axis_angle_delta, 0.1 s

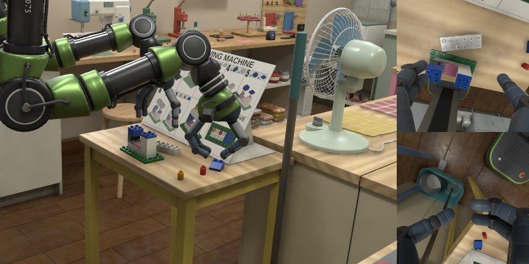R 400 -358 907, -1 1 -100, -59 81 1, 22, tips 0 -20 130, 12 19 130, -12 19 130. L 496 -16 891, 0 0 -100, 18 -98 0, 108, tips 0 63 145, 12 -61 147, -12 -62 147. Base. Camera -342 -1149 1323, 62 72 -32, 77 -64 6

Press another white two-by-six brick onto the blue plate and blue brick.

right position: 0.0 0.0 0.0; thumb: 0.0 0.0 0.0; index: 0.0 0.0 0.0; middle: 0.0 0.0 0.0
left position: 1.5 0.6 -0.3; rotation: 0.07 -0.09 0.99 4.0; gripper: 10.8; thumb: 0.0 0.0 0.0; index: 0.0 0.0 0.0; middle: 0.0 -0.1 0.0
base: 0.0 0.0 0.0
